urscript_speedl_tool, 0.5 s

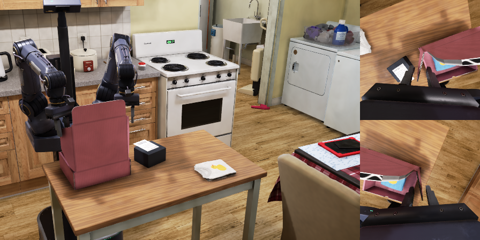R -468 684 1474, 9 99 -8, -56 -1 -83, 30. L -218 685 1624, 2 99 -12, -99 1 -11, 33. Base. Camera 943, 1 38 92, 100 -3 0

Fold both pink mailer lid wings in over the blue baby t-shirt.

speedl(in_tool([0.004, -0.025, 0.001, -0.02, 0.00, 0.43]), a=5) # right
rq_move(198) # right
speedl(in_tool([0.003, 0.023, -0.002, 0.04, 0.01, -0.42]), a=5) # left
rq_move(199) # left
set_base([0.000, 0.000, 0.000])
